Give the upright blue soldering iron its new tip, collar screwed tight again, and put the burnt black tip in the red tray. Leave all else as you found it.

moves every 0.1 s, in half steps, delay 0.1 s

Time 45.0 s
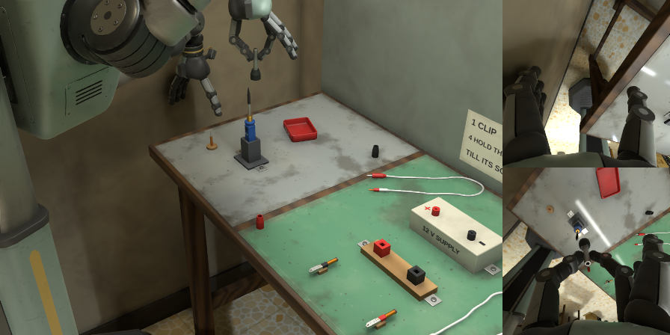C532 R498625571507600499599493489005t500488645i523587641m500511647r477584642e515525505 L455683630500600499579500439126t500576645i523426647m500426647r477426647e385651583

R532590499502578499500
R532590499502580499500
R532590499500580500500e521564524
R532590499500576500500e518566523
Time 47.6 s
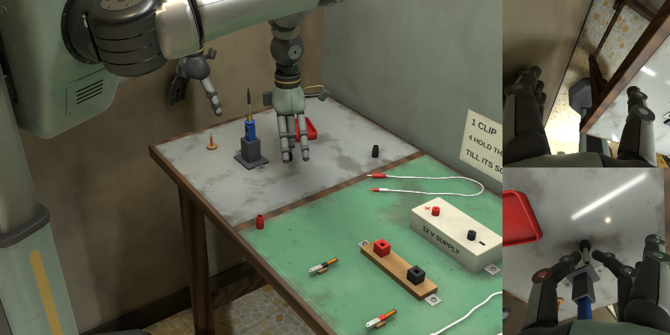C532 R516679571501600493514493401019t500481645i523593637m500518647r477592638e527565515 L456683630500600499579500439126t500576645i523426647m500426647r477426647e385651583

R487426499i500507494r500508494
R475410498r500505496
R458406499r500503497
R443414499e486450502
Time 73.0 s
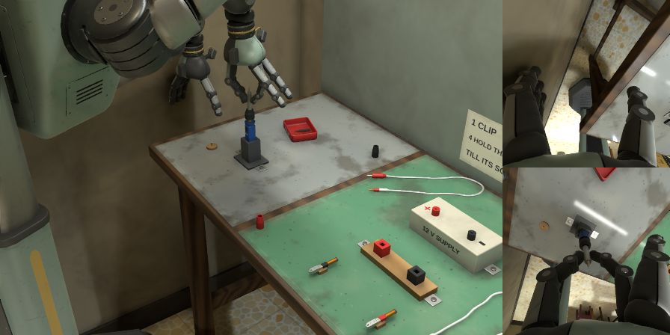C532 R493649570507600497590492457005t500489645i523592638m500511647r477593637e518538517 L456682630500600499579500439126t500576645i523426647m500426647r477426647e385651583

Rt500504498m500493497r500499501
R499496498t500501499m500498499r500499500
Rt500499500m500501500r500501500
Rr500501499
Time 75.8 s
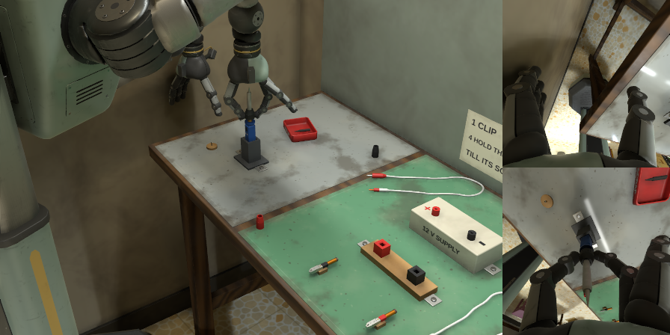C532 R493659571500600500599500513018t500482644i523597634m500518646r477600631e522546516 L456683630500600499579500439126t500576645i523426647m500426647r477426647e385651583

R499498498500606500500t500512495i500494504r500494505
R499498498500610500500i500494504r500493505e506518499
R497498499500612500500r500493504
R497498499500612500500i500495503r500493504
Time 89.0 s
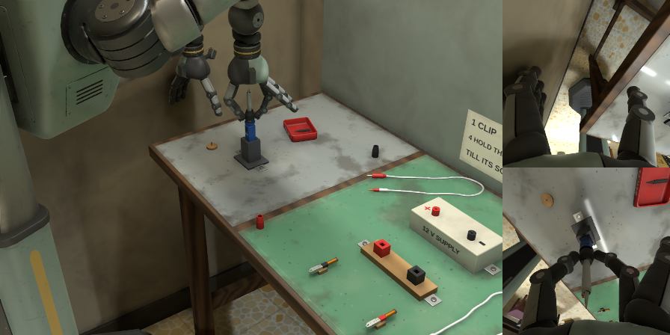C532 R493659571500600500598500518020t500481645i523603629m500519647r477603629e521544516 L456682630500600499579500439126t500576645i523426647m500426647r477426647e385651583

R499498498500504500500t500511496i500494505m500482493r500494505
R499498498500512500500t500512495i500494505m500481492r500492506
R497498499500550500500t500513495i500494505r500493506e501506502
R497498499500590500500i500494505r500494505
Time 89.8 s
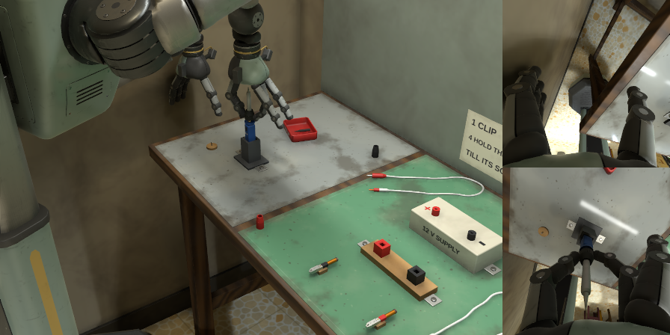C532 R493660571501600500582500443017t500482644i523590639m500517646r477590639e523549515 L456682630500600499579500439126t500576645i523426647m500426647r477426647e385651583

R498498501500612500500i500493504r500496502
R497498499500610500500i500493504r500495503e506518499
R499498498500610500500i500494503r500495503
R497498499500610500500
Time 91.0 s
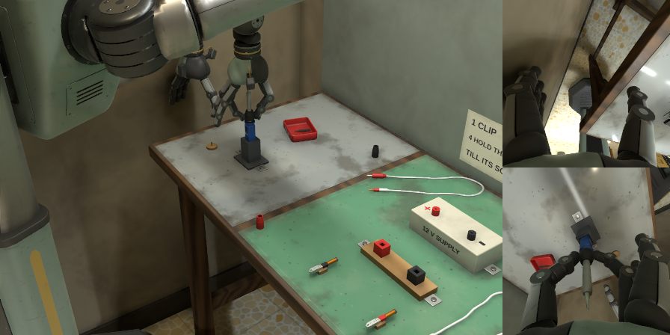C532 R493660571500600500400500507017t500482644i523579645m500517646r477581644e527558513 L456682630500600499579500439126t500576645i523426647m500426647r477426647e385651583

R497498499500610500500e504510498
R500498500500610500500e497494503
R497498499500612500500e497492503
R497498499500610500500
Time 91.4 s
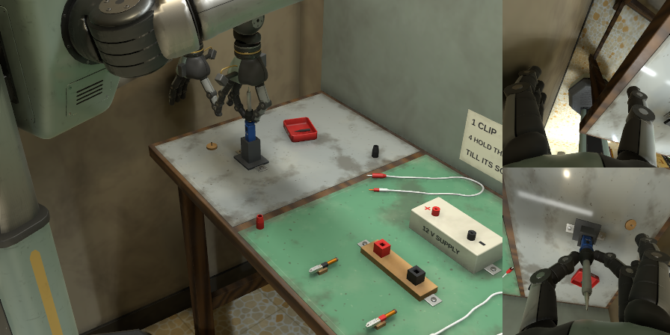C532 R493660571500600500430500572017t500482644i523579645m500517646r477581644e527559513 L456683630500600499579500439126t500576645i523426647m500426647r477426647e385651583

R497498499500610500500e504510498
R499498498500602500500e497494503
R497498499500564500500
R497498499500524500500
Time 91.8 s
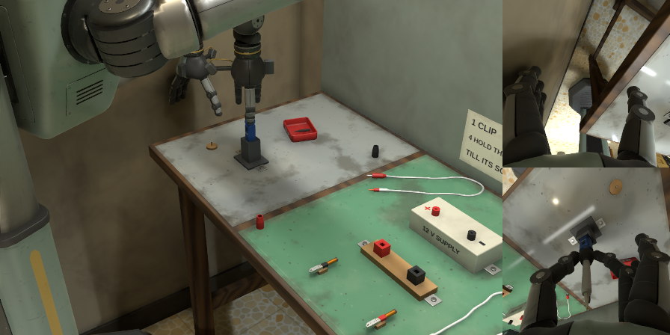C532 R493660570500600500510500600017t500482644i523579645m500517646r477581644e527559513 L456682630500600499579500439126t500576645i523426647m500426647r477426647e385651583

hold
hold
R497498499500492500500t500509497i500499500m500486495
R497498499500488500500t500503499m500495498e494492507
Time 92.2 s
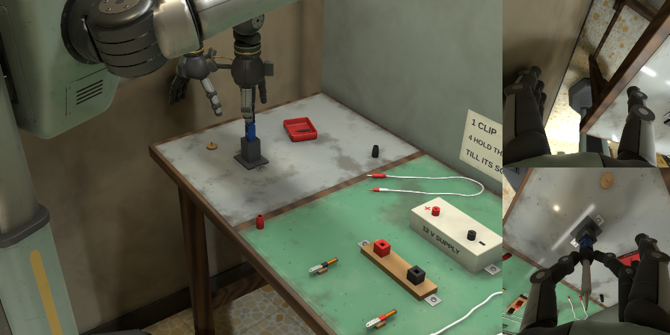C532 R493660570500600500515500599017t500482644i523579645m500517646r477581644e527559513 L456683630500600499579500439126t500576645i523426647m500426647r477426647e385651583

R497496499500488500500t500499500i500501500m500501500
R497496499500482500500i500501500
R499498498500448500500t500499500
R499498498502410499500t500499500m500501500
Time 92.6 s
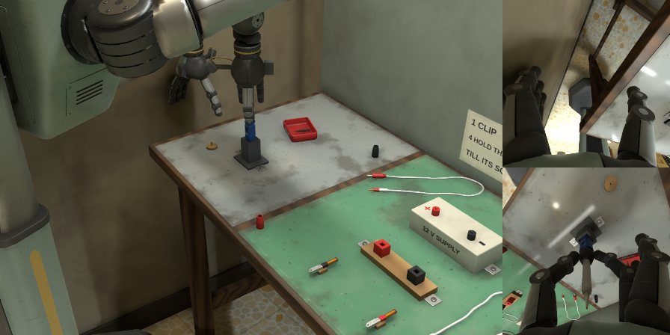C532 R493660571500600500504500600020t500481645i523579645m500519646r477581644e527557513 L456683630500600499579500439126t500576645i523426647m500426647r477426647e385651583

R497498499502394499500t500498500m500502500e491482508
R497498499499390498500t500498500
R497498499499388498500i500503499r500503499
R497500499500390500500t500498500i500513493m500501500r500511493e491484508
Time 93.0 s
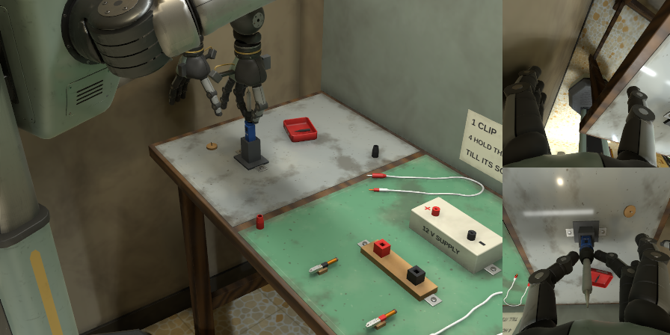C532 R493660570501600500428501569024t500479645i523579645m500520647r477581644e525553514 L456682630500600499579500439126t500576645i523426647m500426647r477426647e385651583

R497498499500390500500i500514492r500515490
R497498499500390500500i500512492r500510492
R497498499500390500500i500509493r500509493e491482508
R497498499500390500500i500509493
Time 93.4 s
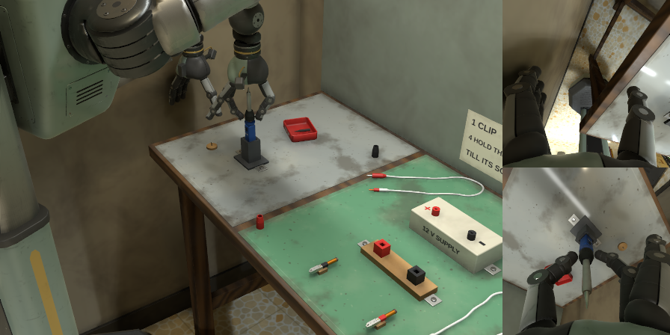C532 R493660570500600500400500493026t500477645i523593637m500521647r477592638e523549515 L456682630500600499579500439126t500576645i523426647m500426647r477426647e385651583

R497498499502390499500i500508493
R497500499502390499500r500505496
R499498498500388500500r500505496e497500503
R500498500499388498500r500505496
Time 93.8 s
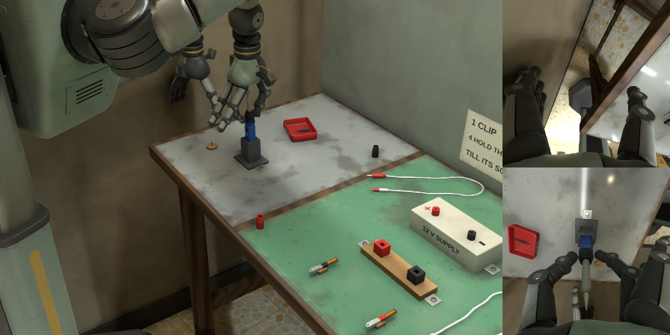C532 R493660571500600500430500429026t500477645i523600632m500521647r477593637e522547516 L455683630500600499579500439126t500576645i523426647m500426647r477426647e385651583

R497498499501390497500i500502498r500503497e503508501
R497498499502388499500r500504497
R497498499500390500500i500502498
R498498501500390500500r500505496e499502503
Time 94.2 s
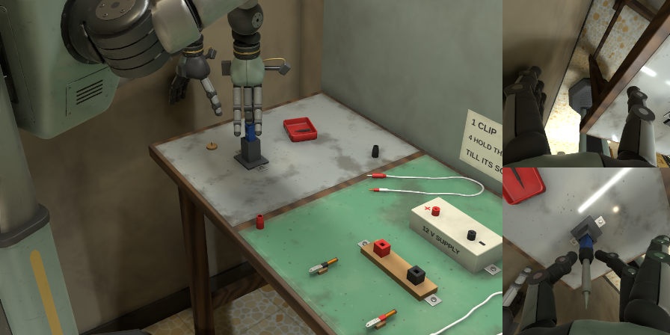C532 R493660570500600500517500401026t500477645i523597634m500521647r477595636e522546516 L456682630500600499579500439126t500576645i523426647m500426647r477426647e385651583

R497498499500390500500i500502498r500504496
R499500498499390498500i500503497r500504496
R499498498499390498500e503504501
R497498499500390500500
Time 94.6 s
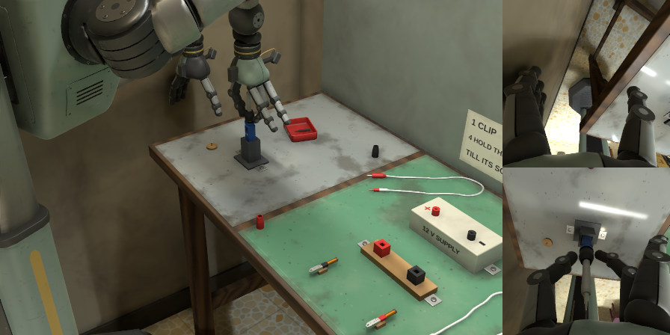C532 R493660571501600500585499447026t500477645i523595636m500521647r477597634e522546516 L456682630500600499579500439126t500576645i523426647m500426647r477426647e385651583

R499498498500390500500i500505496
R497498499500396500500r500504497
R497500499500436500500
R497498499i500504496
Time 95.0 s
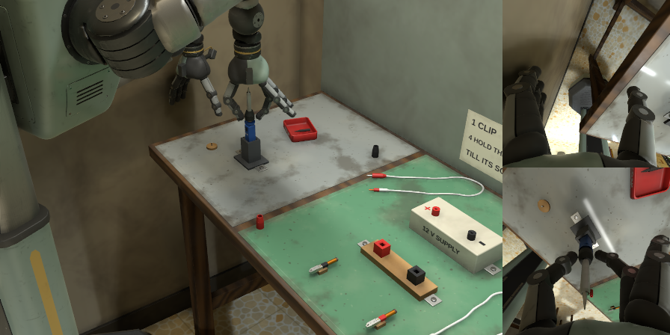C532 R493660570500600500599500514026t500477645i523597634m500521647r477597634e521545517 L456682630500600499579500439126t500576645i523426647m500426647r477426647e385651583

Ri500504496r500504496
R499498498500500500500
Rr500504497
hold
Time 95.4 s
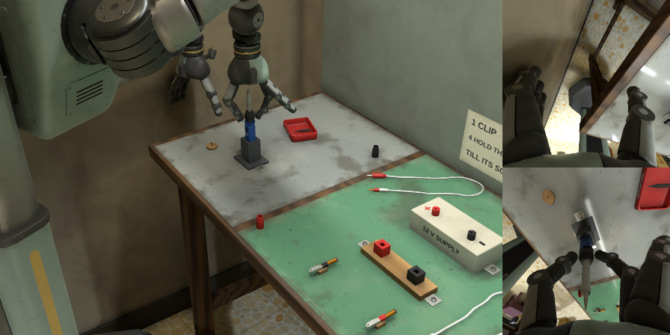C532 R493660570500600500597500524026t500477645i523599633m500521647r477599632e521545517 L456683630500600499579500439126t500576645i523426647m500426647r477426647e385651583

Rt500502500m500498500r500503497
R498498501500506500500t500505500m500495500
R500498500500512500500
Rt500505500m500495500
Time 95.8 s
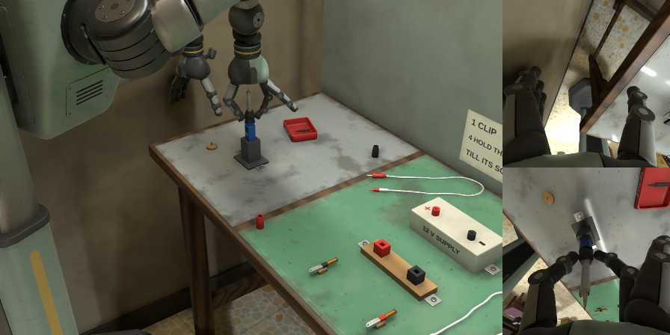C532 R493660571500600500598500520021t500480645i523599633m500518647r477602629e521545516 L456683630500600499579500439126t500576645i523426647m500426647r477426647e385651583

R499498498502504499500t500501500m500498500
Rt500510496i500502498m500485494r500497502
R497498499500502500500t500519492i500499501m500472486r500494505
R497500499500504500500t500525488i500496503m500464479r500494505
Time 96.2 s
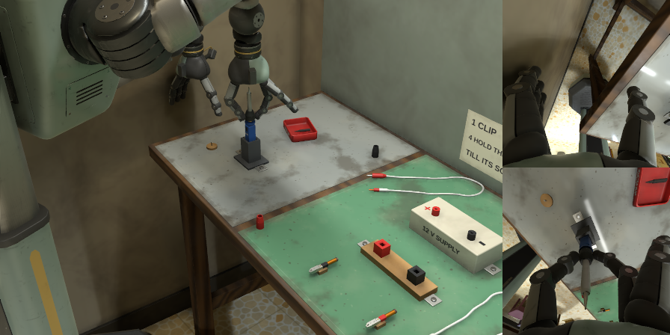C532 R493660571500600500598500518017t500481645i523598634m500516646r477600631e521545516 L456683630500600499579500439126t500576645i523426647m500426647r477426647e385651583

R497498499500512500500i500495504r500494505
R497498499500550500500t500524488i500494504r500494505
R497498499500588500500t500522490i500494504m500468483r500493505
R497498499500606500500t500518492i500495504m500473487r500493504e508518499
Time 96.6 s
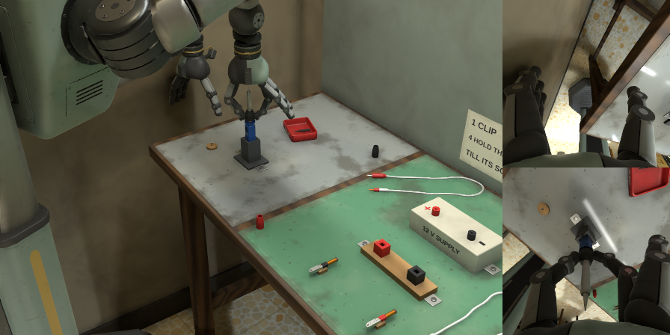C532 R493660571500600500600500492016t500482644i523592638m500516646r477594636e522546516 L456682630500600499579500439126t500576645i523426647m500426647r477426647e385651583

R500498500500612500500t500520491i500494504m500470484r500493504
R500498500500610500500t500523489m500466481r500493504
R497498499500610500500t500524489i500497501m500465480r500493504
R497498499500610500500i500499500r500493504e504516500
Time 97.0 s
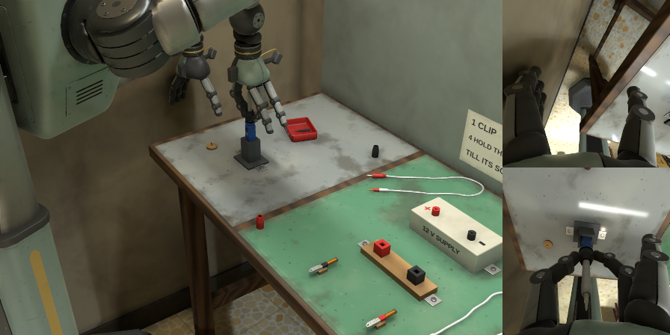C532 R493660571501600500553500415016t500482644i523585642m500516646r477584642e524552515 L456683630500600499579500439126t500576645i523426647m500426647r477426647e385651583

R497498499500610500500i500499500r500494503
R497498499500610500500i500496502r500495502
R497498499500610500500
R500498500500610500500i500495502e506516498
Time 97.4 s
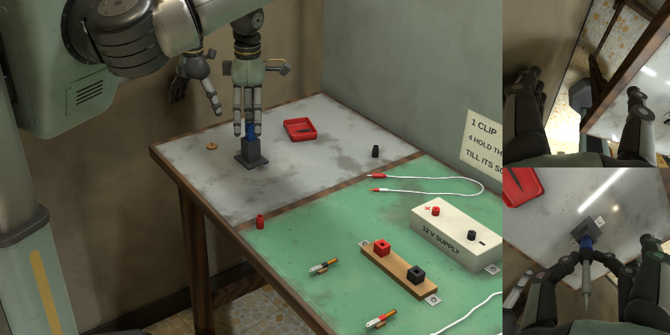C532 R493660570501600500473500404016t500482644i523583643m500516646r477578645e526556514 L456682630500600499579500439126t500576645i523426647m500426647r477426647e385651583

R500498500500612500500
R498498501502610499500i500497501
R498498501502610499500e504514498
R497498499500612500500e504508498
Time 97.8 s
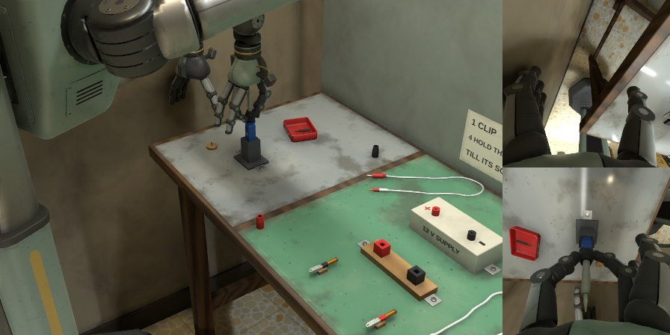C532 R493660571501600500410501456016t500482644i523579644m500516646r477577645e527559513 L456682630500600499579500439126t500576645i523426647m500426647r477426647e385651583

R499498498500608500500e497492503
R499498498500586500500
R498496501500564500500
R500498500500546500500
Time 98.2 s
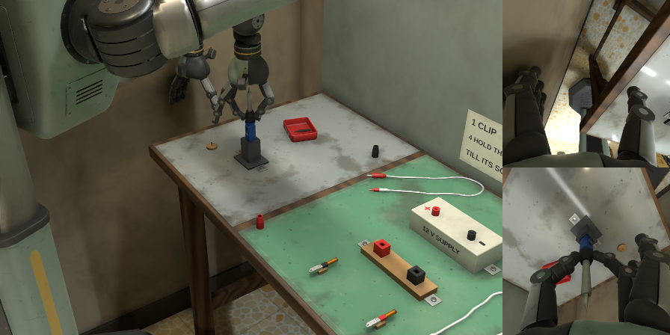C532 R493660571500600500402500520016t500483644i523579644m500516646r477577645e527559513 L455683630500600499579500439126t500576645i523426647m500426647r477426647e385651583

R499498498500534500500t500518492i500498501m500472486
R499498498500528500500m500471486
R499498498499526498500t500521491i500499501m500468483e499496503
R500498500499526498500t500523489m500464480
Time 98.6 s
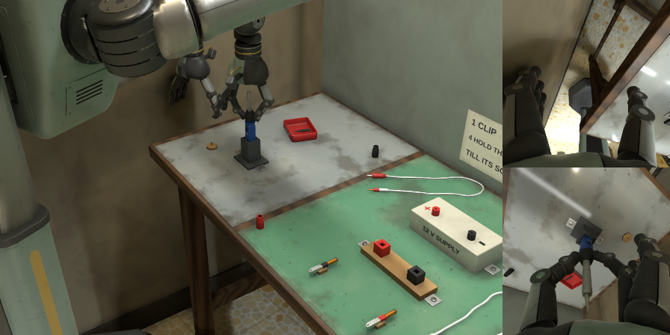C532 R493660571500600500408500540016t500483644i523577645m500516646r477577645e527560512 L455683630500600499579500439126t500576645i523426647m500426647r477426647e385651583

R498498501500528500500
R500498500500528500500
R500498500502526499500e495490504
R500498500502520499500
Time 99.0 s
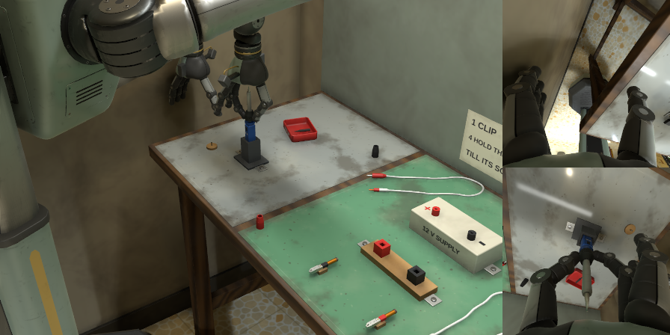C532 R493660571500600500418500558016t500483644i523578646m500516646r477577645e527561513 L455682630500600499579500439126t500576645i523426647m500426647r477426647e385651583

R500498500499514498500
R500498500500510500500e494490507
R500498500500510500500e497490503
R499498498500510500500
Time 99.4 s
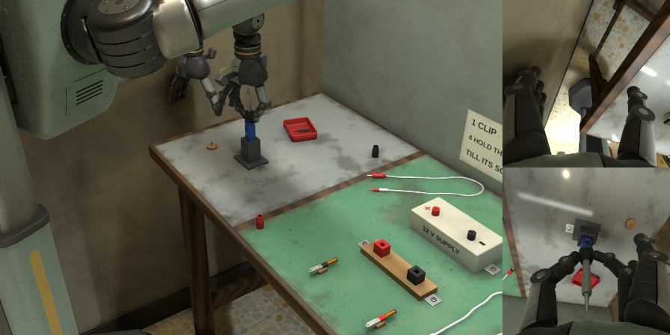C532 R493660571500600500426500567016t500483644i523578646m500516646r477577645e527558513 L455682630500600499579500439126t500576645i523426647m500426647r477426647e385651583

R499498498500508500500
R500498500499508498500
R500498500499510498500
R500498500500510500500
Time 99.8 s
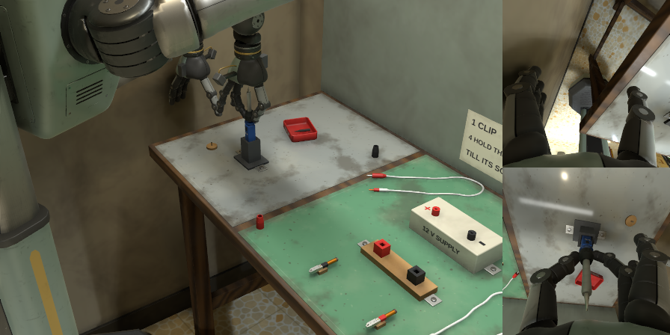C532 R493660571501600500430501571016t500483644i523578646m500516646r477577645e527558513 L455682630500600499579500439126t500576645i523426647m500426647r477426647e385651583

R500498500500510500500
R499498498500510500500
R497498499500498500500
hold
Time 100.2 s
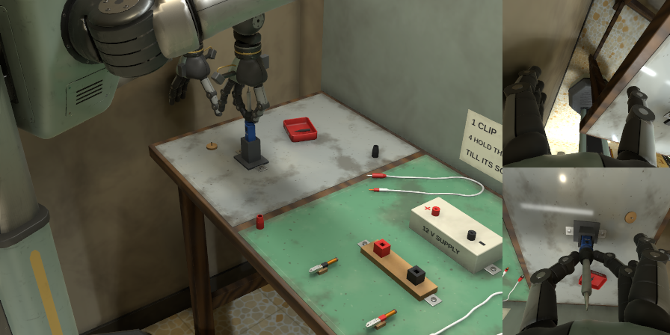C532 R493660571500600500433500574016t500483644i523578646m500516646r477577645e527558513 L456683630500600499579500439126t500576645i523426647m500426647r477426647e385651583

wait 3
R499500498t500519492m500471485
R499502498t500507498m500488496
Rt500499500m500500501
Rm500501500
Rt500499500
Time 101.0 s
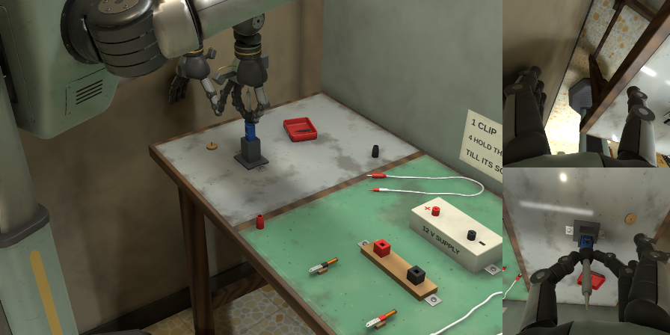C532 R493660571500600500432500573019t500481645i523578646m500518647r477577645e527558513 L455683630500600499579500439126t500576645i523426647m500426647r477426647e385651583

Rm500500499
Rt500497500m500501500
R497498499t500493500i500507496m500506500r500507497
R497496499t500488500i500514492m500511500r500516491
R497490499t500487500i500517490m500513500r500517491
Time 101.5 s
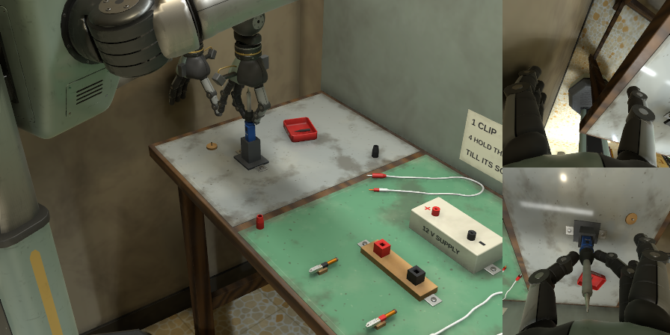C532 R493660571500600500432500573024t500479645i523578645m500520647r477578645e527559513 L456683630500600499579500439126t500576645i523426647m500426647r477426647e385651583

R497470499t500487500i500513491m500512500r500516490
R498446501t500488500i500512491m500511500r500511492e496466491
R497420499t500488500i500509493m500511500r500507494e486436488
R497402497t500487500i500506496m500512500e480422485
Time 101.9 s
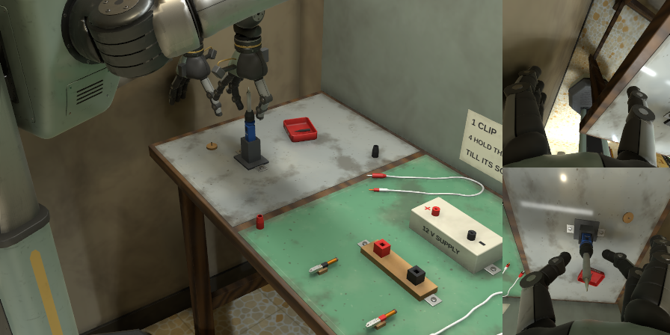C532 R493654571500600500432500573051t500465645i523595635m500534647r477598633e527555512 L456683630500600499579500439126t500576645i523426647m500426647r477426647e385651583

R496394500500492500500t500487500i500503497m500512500r500504496e472414481
R496392500500484500500t500487500i500501499m500512500e473420477
R497396499500474500500t500487500m500512500e468424477
R497398499500468500500t500487500m500512500e464426476
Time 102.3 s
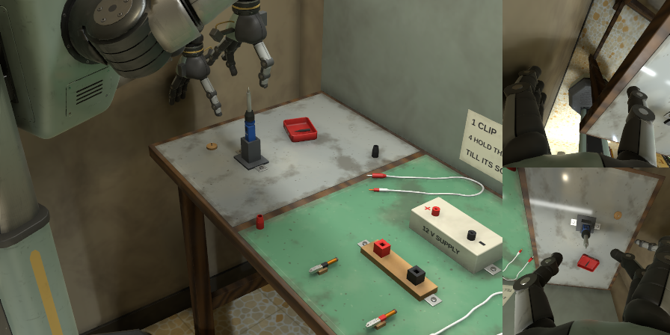C532 R493629571500600501426500567083t500449645i523602630m500550647r477599632e520533505 L455682630500600499579500439126t500576645i523426647m500426647r477426647e385651583

R497414499500472500500t500485500m500512500e468444481
R497436499499480498500m500512500
R498466501497488499500t500490500m500512499
R498490501498496501500t500487499m500511499
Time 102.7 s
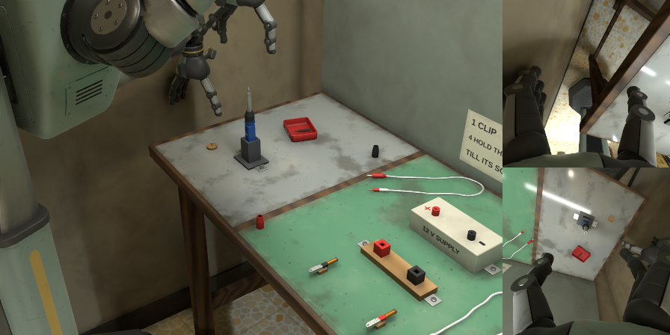C532 R493613571501600501415500552112t500435645i523602629m500564647r477599632e515524501 L455682630500600499579500439126t500576645i523426647m500426647r477426647e385651583

Rt500491500
Rm500504500
R497498497t500498500
hold
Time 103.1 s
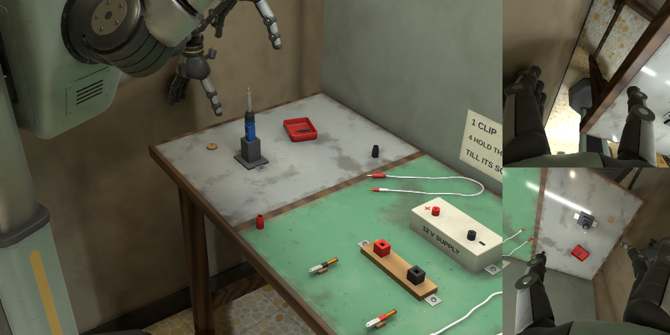C532 R493613571500600500414500552126t500425645i523602629m500574646r477599632e515524501 L456683630500600499579500439126t500576645i523426647m500426647r477426647e385651583

R497498499
hold
hold
hold
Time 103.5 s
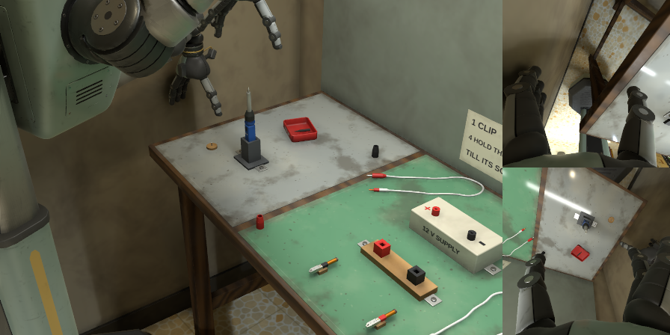C532 R493612571500600500414500552126t500424645i523602629m500574646r477599632e515524501 L456682630500600499579500439126t500576645i523426647m500426647r477426647e385651583

hold
hold
hold
hold
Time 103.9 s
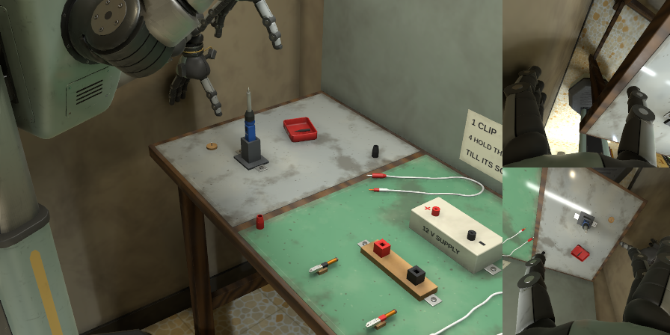C532 R493613571500600500414500552126t500424645i523602629m500574647r477599632e515524501 L456683630500600499579500439126t500576645i523426647m500426647r477426647e385651583

hold
hold
hold
hold
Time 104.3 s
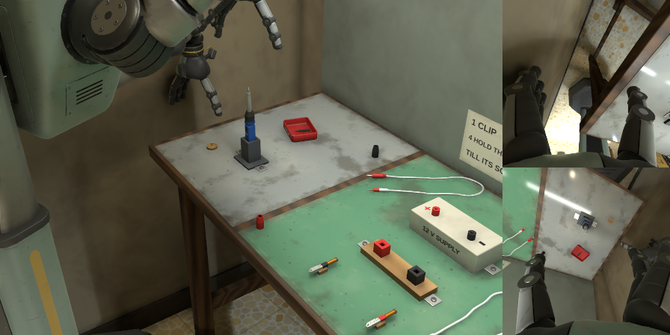C532 R493613571500600500414500552126t500424645i523602629m500574647r477599632e515524501 L456682630500600499579500439126t500576645i523426647m500426647r477426647e385651583

done
